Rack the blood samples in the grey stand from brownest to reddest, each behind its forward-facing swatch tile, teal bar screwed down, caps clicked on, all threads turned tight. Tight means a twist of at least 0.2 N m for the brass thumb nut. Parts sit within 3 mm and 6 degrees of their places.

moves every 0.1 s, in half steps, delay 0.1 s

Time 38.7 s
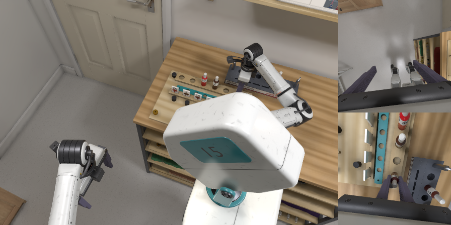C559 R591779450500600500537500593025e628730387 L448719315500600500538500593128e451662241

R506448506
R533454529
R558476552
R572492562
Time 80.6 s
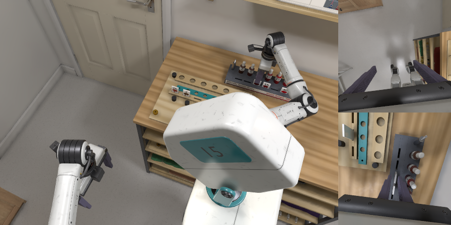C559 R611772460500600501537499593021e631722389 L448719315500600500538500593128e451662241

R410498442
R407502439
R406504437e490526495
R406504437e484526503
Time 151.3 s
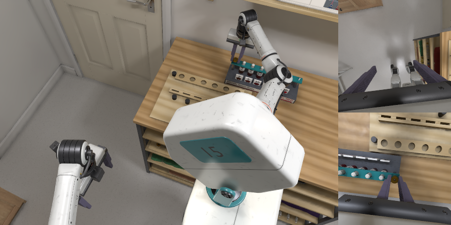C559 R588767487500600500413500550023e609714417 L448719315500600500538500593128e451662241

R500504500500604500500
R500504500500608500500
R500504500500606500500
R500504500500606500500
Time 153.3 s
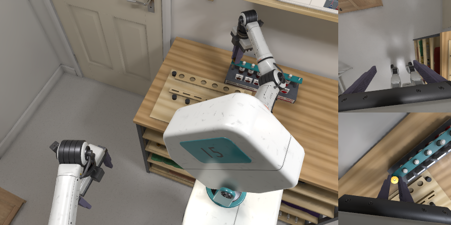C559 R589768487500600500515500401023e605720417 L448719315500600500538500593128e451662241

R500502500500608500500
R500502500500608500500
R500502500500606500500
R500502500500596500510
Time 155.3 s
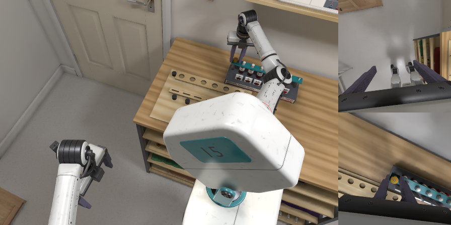C559 R589768488500600500600500500033e609714416 L448719315500600500538500593128e451662241

R500500500500396500500
R500500500500396500500
R500500500500394500500
R500500500500394500500
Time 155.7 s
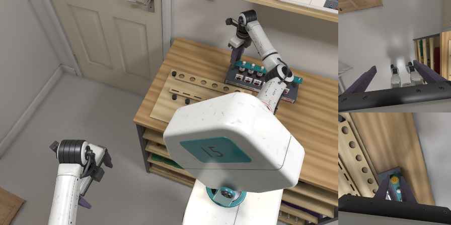C559 R589768488500600500561500579033e610712416 L448719315500600500538500593128e451662241

R500500500500396500500
R500500500500396500500
R500500500500394500500
R500500500500394500500e499500503
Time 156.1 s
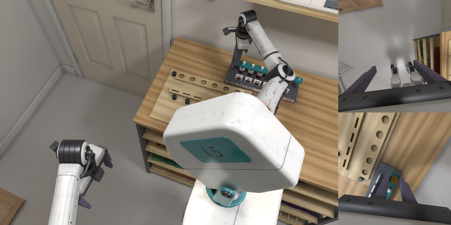C559 R589768488500600500496500600033e611711416 L448719315500600500538500593128e451662241

R500500500500396500500
R500500500498396501500
R500500500500394500500
R500500500500394500500
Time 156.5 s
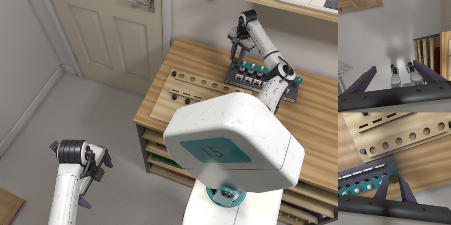C559 R588768488499600500418499558033e611710416 L448719315500600500538500593128e451662241

R501502497499394498500
R500500500500402500500e496508501
R500500500500440500500
R500500500500480500500
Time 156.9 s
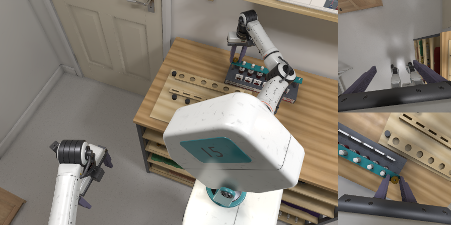C559 R588768487500600500400500496033e611710416 L448719315500600500538500593128e451662241

hold
hold
R500500500500496500487
R498500501500498500500
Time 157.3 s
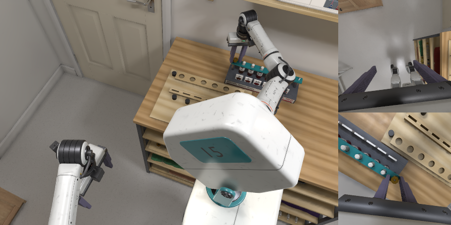C559 R589768487500600500400500494033e611710416 L448719315500600500538500593128e451662241

R498500501500538500500
R500500500500584500500
R500500500500602500500
R500500500500606500500
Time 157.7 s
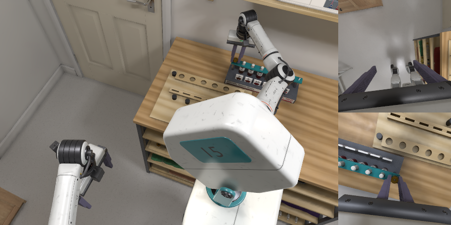C559 R589768488500600500409500542023e611711416 L448719315500600500538500593128e451662241

R500500500500608500500
R500500500500608500495
R500500500500606500500e492516501
R500500500500606500500
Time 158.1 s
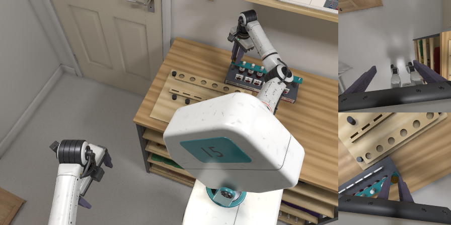C559 R589768487500600500460500592023e610712416 L448719315500600500538500593128e451662241

R498500501500608500500
R498500501500608500500
R498500501500608500500
R498500501500608500500
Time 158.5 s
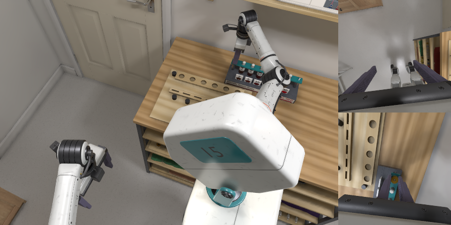C559 R589768487500600500549500587023e608716417 L448719315500600500538500593128e451662241

R500500500500606500500
R498500501500606500500
R498500501500608500500
R498500501500608500500
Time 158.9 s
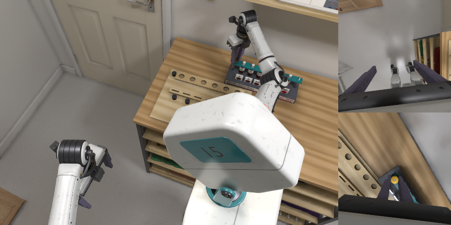C559 R589768487500600500594500533023e607718417 L448719315500600500538500593128e451662241

R501500502500606500500
R501500502500606500500e498502501
R499500503500608500500
R498500501500608500500e500500500
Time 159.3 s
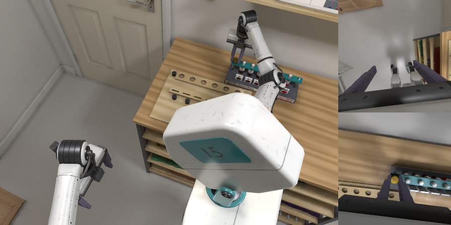C559 R588768487499600500589500454023e606720417 L448719315500600500538500593128e451662241

R500500500499608498500
R501500502500608500500e501496502
R500500500500606500500
R500500500499606498500e498500501
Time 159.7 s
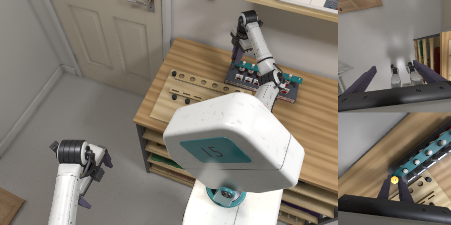C559 R588768487500600500516500401023e606720417 L448719315500600500538500593128e451662241

R500500500500608500500e503494503
R500500500500608500500
R500500500500608500500
R500500500500598500510
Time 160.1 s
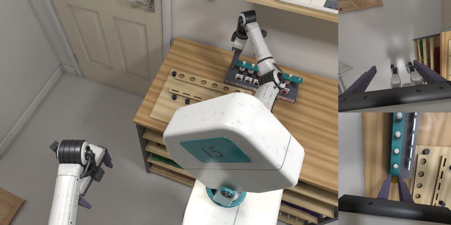C559 R588768488500600500447500415023e606720417 L448719315500600500538500593128e451662241

R500500500500556500500
R500500500500504500500
R500500500500450500500
R500500500500412500500
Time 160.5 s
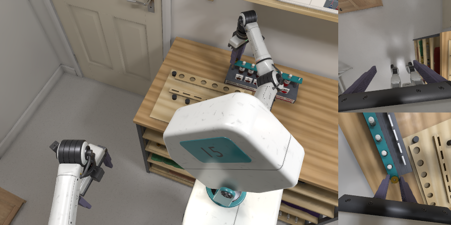C559 R588768488500600500432500426033e605721417 L448719315500600500538500593128e451662241

R500500500500398500500
R500498500500394500500
R500498500500394500500
R500500500500396500500
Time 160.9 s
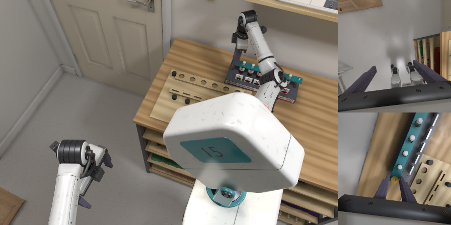C559 R588768488500600500496500400033e607718417 L448719315500600500538500593128e451662241

R500502500500396500500
R500500500500394500500
R500498500500394500500
R500500500500394500500
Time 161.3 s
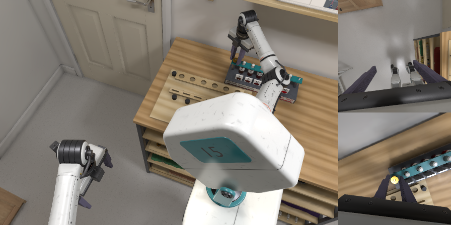C559 R589768487500600500576500435033e609715417 L448719315500600500538500593128e451662241

R500500500500396500500
R500500500500396500500
R500500500501394502500
R500500500501394502500
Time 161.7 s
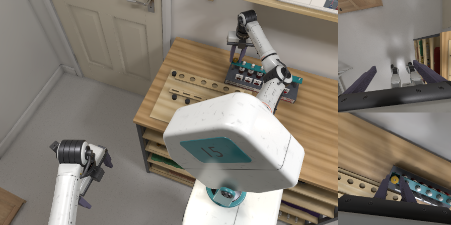C559 R588768487500600500599500510033e610713416 L448719315500600500538500593128e451662241

R500500500500396500500
R500500500500396500500
R500500500500394500500
R500500500500394500500
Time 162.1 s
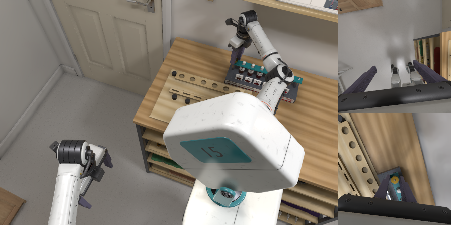C559 R588768487500600500569500572033e611712416 L448719315500600500538500593128e451662241

R500500500500396500500
R500500500500396500500
R500500500500394500500
R500500500500394500500e497502503
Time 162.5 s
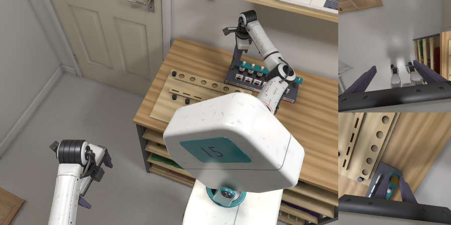C559 R588768487500600500496500600033e611710416 L448719315500600500538500593128e451662241

R500500500500394500500
R502500499500396500500
R502500499499396498500
R500500500499394498500e494506502
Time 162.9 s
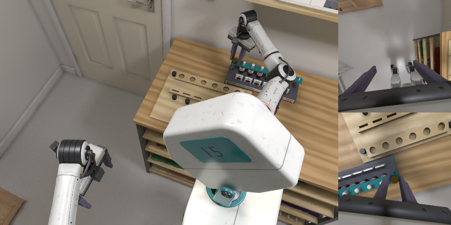C559 R589768487500600500419500558033e611710416 L448719315500600500538500593128e451662241

R500500500500394500500
R500500500500402500500
R500500500500440500500
R498500501500480500500
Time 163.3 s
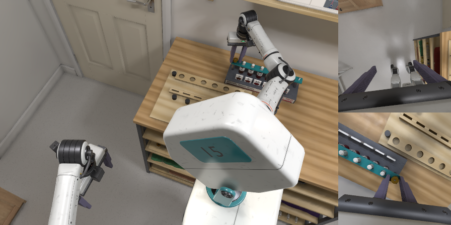C559 R589768487500600500400500496033e611710416 L448719315500600500538500593128e451662241

R500500500
hold
R500500500500500500487
R500500500500494500500
R500500500500498500500
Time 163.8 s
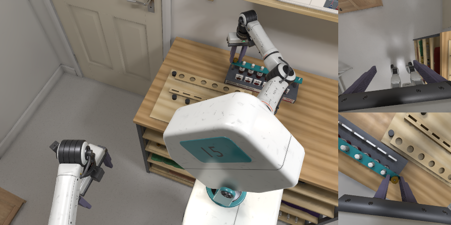C559 R589768487500600500400500493033e611710416 L448719315500600500538500593128e451662241

R500500500500538500500
R500500500500584500500
R500500500500604500500
R500500500500608500494
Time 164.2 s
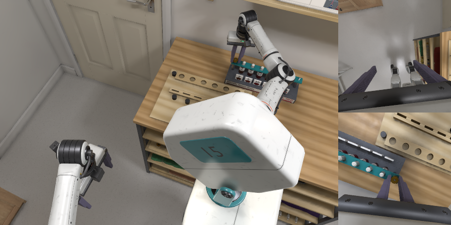C559 R588768487500600500406500533024e611711416 L448719315500600500538500593128e451662241

R500500500500608500500
R500500500500606500500
R500500500500606500500
R500500500500608500500
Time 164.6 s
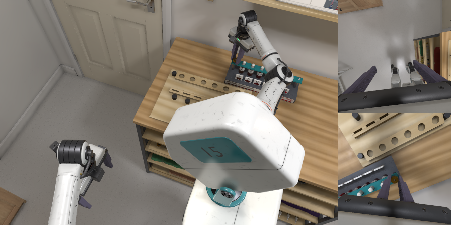C559 R588768487500600500460500591024e610713416 L448719315500600500538500593128e451662241

R500500500500608500500
R500500500500608500500
R500500500500608500500
R500500500500606500500
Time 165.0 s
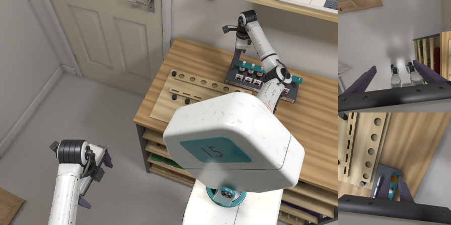C559 R588768487500600500540500592024e609715417 L448719315500600500538500593128e451662241

R500500500500606500500e491518499
R500500500500608500500
R500498500500608500500
R500498500500606500500
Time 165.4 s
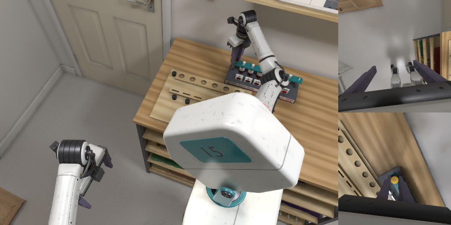C559 R589768488500600500594500533024e607718417 L448719315500600500538500593128e451662241

R500498500500606500500
R500498500500608500500e497504499
R500498500500608500500
R500498500500608500500e498502501
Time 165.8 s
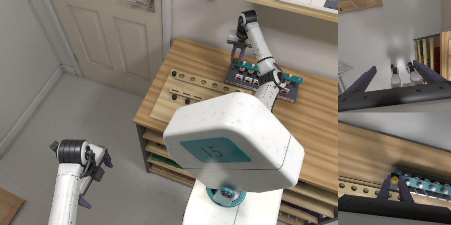C559 R589768488500600500588500453024e606720417 L448719315500600500538500593128e451662241

R500498500500608500500e502498499
R500498500499606498500
R500498500499606498500e501494502
R500498500500608500500
